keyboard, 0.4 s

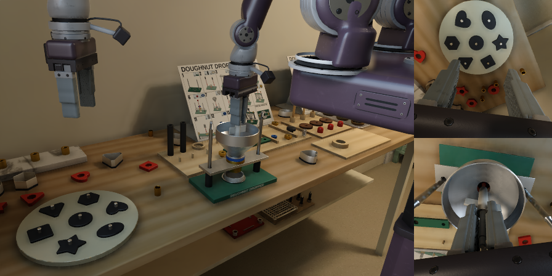R 95 282 819, 1 100 1, -62 1 -78, 14. L -237 184 585, -1 100 0, -7 0 -100, 61. Base. Camera 480, 1 38 92, 100 -3 0

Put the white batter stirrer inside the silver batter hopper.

R> f18 x5
